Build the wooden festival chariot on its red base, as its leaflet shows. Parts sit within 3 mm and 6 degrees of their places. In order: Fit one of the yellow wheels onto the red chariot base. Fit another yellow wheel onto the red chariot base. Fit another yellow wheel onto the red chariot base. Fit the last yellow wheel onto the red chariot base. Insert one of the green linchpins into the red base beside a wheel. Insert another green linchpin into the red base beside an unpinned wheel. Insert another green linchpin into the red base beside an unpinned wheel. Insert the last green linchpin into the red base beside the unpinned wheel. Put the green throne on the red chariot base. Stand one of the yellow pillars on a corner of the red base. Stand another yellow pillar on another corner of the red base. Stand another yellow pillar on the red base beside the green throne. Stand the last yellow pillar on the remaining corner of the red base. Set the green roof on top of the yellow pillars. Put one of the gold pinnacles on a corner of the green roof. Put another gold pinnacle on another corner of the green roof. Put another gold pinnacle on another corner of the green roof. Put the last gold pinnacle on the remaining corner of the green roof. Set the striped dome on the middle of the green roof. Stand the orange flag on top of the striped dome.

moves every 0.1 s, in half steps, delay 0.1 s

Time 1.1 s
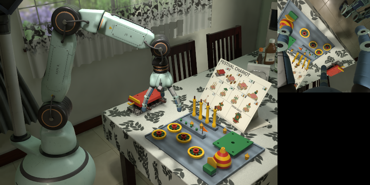C528 R516654506501600500419500559142t500418647i571541647m429541647e434563507

hold
B504500500
B514499501
B528499502
B540499503
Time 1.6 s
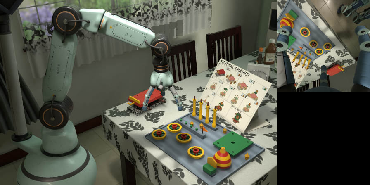C528 R519654510501600501419500559142t500418647i571541647m429541647e438563512

B551498503
B557498504
B561498504
B559498504
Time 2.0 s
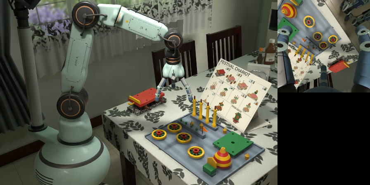C528 R535654532501600501419500558142t500418647i571541647m429541647e452563531

B556498504
B549499503
B540499502
B527499502
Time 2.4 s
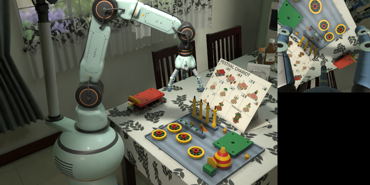C528 R548654551501600500418500557142t500418647i571541647m429541647e466563549

B514499501
hold
hold
hold
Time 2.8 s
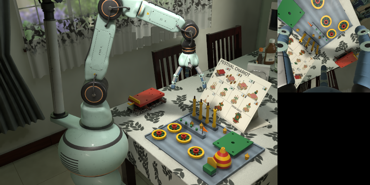C528 R550654553501600500418500557142t500418647i571541647m429541647e468563552

hold
hold
hold
hold
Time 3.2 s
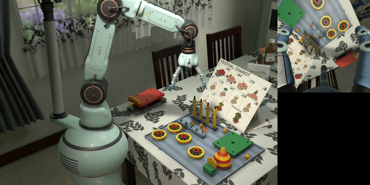C528 R550654553501600500418500557142t500418647i571541647m429541647e468563552

R502510496500508500500t500507500i494497500m506497500
R505526493498518499500t500512500i490494500m510494500
R510548487497532501500t500511500i490494500m510494500
R515568480497546501500t500509499i491495499m509495499
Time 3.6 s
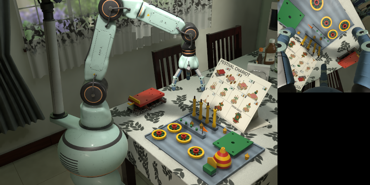C528 R551660551501600499427501568126t500429647i562536647m438536647e471564552

R516582476496554500500t500506500i491495500m509495500
R516582476496554500500t500505500i490495500m510495500
R512566481497544501500t500505500i490494500m510494500
R508550486498534499500t500507500i490494500m510494500
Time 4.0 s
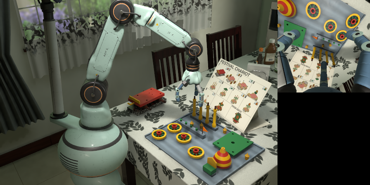C528 R555677546498600497457502590105t500436647i551530647m449530647e482568551

R508552486496534498500t500508500i490494500m510494500
R511560485496538498500t500508500i490494500m510494500
R511556485496536498500t500508500i490494500m510494500
R510550487496532498500t500508500i490494500m510494500
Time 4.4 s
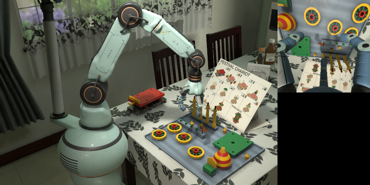C528 R557689543498600496483504598081t500445647i539523647m460523647e490573550

R508554486496532498500t500509500i489494500m511494500
R511562485496538498500t500510500i489494500m511494500
R515580480494548498500t500512500i490494500m510495500
R517596475494556498500t500512500i495497500m505497500
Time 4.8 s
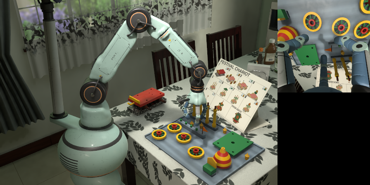C528 R559703540497600493514507599055t500457647i527516647m473516647e500580550

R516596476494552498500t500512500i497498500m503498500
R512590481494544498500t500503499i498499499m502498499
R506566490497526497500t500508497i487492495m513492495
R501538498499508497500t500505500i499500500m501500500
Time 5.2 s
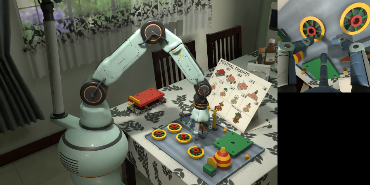C528 R562722536495600491544510589041t500467646i523513646m477513646e512591548

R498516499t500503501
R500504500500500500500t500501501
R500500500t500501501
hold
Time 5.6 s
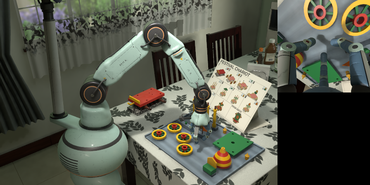C528 R562724535496600491544510589040t500471646i523514647m477514647e513592548

Rt500501500i501500500m499500500
R498498499500508500500
R494498498500518500500
R491498496500532500500
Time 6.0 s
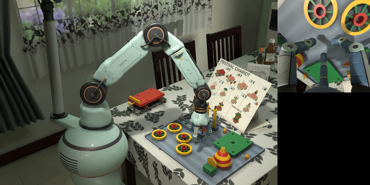C528 R562724535495600492550510586040t500472647i524514647m476514647e513592548

R487496495500548500500
R483494493498562499500
R480494491498570499500
R480494491500574500500
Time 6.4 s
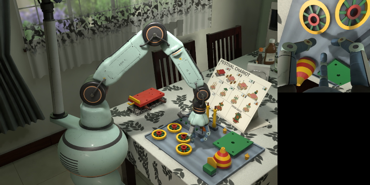C528 R558723534492600494582510556040t500472646i524514647m476514647e512591546

R480496491500572500500
R483502493500562500500
R487510495500548500500
R493518497500530500500
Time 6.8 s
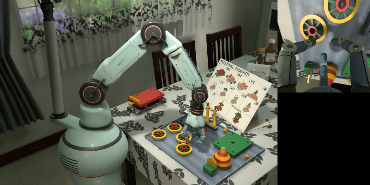C528 R554723532491600498599509513040t500472646i524514647m476514647e511590544

R496524498500514500500
R498516499
hold
R498500499500500500500
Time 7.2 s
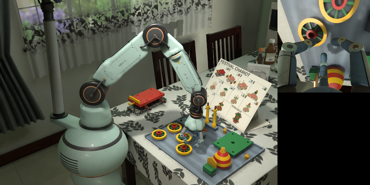C528 R554726532491600499599509506040t500472646i524514647m476514647e513592544

hold
Rt500487500i491495500m509495500
Rt500471501
Rt500468501
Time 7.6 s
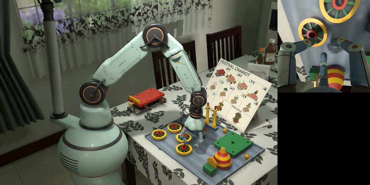C528 R554726532491600499599509506040t500460647i519511647m481511647e513592543

Rt500474500
Rt500482499
Rt500488499
hold
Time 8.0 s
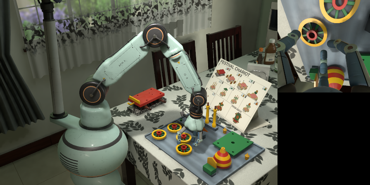C528 R554726532491600499599509506053t500431647i515509647m485509647e513592544

hold
hold
hold
R502512501
R502526501
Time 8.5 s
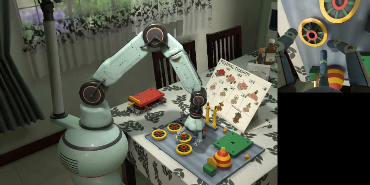C528 R554727532491600499599509506055t500428647i515509647m485509647e514592543

R500534500
R500536500
R496528500
R494518500
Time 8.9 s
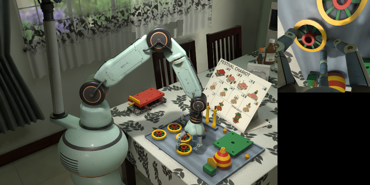C528 R554734532490600499599510506055t500428647i515509647m485509647e517597543

R494512500
R496508500t500499500
R497504501t500498500
Rt500494499
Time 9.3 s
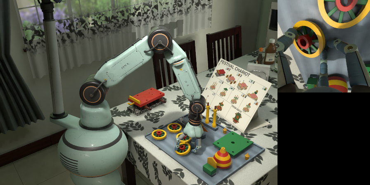C528 R553736532490600499599510506056t500427647i515509647m485509647e518598543

Rt500490498
Rt500490498
Rt500501500
R498500499501500503500t500521502i502501500m498501500
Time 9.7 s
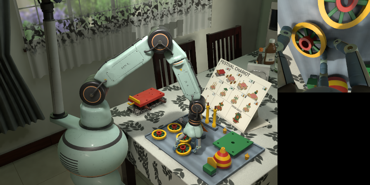C528 R552736532490600499599510506062t500418645i515509647m485509647e518598543

R496500498500500506500t500527502
R496500500499500517500t500524500
R499498502498500536500t500517499
R503496499496500550500t500513500
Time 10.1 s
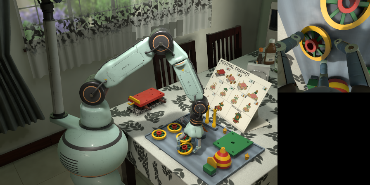C528 R551736532476597499597524506045t500447646i517510647m483510647e521602543

R507494499496500557500t500512500
R509492499496500550500t500512500
R509486499498500532500t500512500
R504478500499500513500t500512500
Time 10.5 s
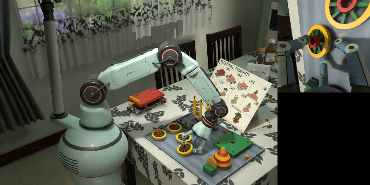C528 R552733532445584496583555505036t500462647i517510647m483510647e528617543

R496472500499500502500t500512500
R487470499499500497500t500512500
R483470499500500496500t500507500i499499500m501499500
R481474499502500496500t500502499i495497498m505497498
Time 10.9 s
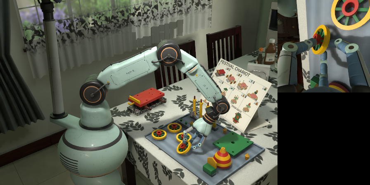C528 R550727532446584496584554505026t500476647i517510647m483510647e526611543

R483478499t500505500i499500500m501500500
R485484500t500504499i496498498m504498498
R491492501t500500501i502501501m498501501
Rt500501500
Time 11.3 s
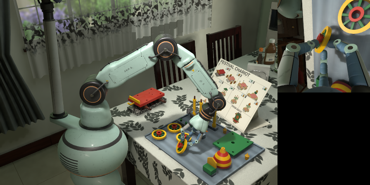C528 R547724532447585497584553506020t500479646i514508646m486508645e523606543

Rt500501500
hold
Rt500503500i497498500m503498500
Rt500504500i496497500m504498500
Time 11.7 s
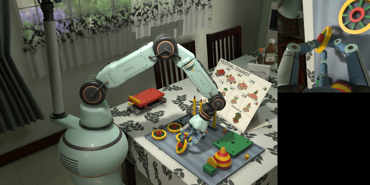C528 R547724532447584497584554506022t500480646i516509647m484509647e523606543

Rt500504500i495497500m505497500
Rt500505500i495497500m505497500
Rt500499500i495497500m505497500
Rt500499500i500500499m505497500
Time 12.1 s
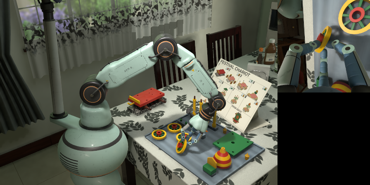C528 R547724532447584497584554506012t500483647i511507647m489507647e523606543

Ri501500499m506496499
Rm506496499
Rt500504498i495497498m504497497
Rt500508497i491494496m505496496
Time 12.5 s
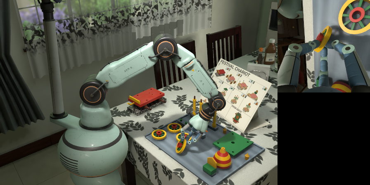C528 R547724532447584497584554506010t500481647i511507646m494504647e523606543

R500498500
R500490500499500497500i495496498m503496497
R500482500500500496500t500506497i495496497
R498472499501500483500
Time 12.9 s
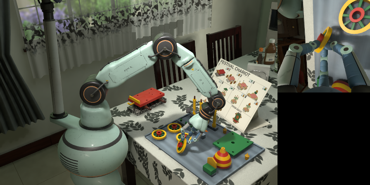C528 R547722532448585496585552505006t500483647i507505645m494505646e522604543

R494464500502500468500i495496497
R492464499503500462500
R494470500503500462500
R496478500502500468500
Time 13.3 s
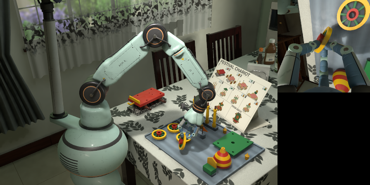C528 R546715532472596498596528506006t500483646i507505645m494505646e510588544

R496486498500500478500
R498492499501500487500t500506498m503495498
hold
hold
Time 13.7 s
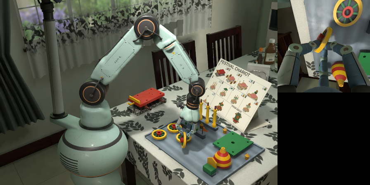C528 R546713532483598499598517506006t500483647i507505645m493504646e505583544

hold
R495500511500504500500
R489500526500508500500
R480500548499514497500
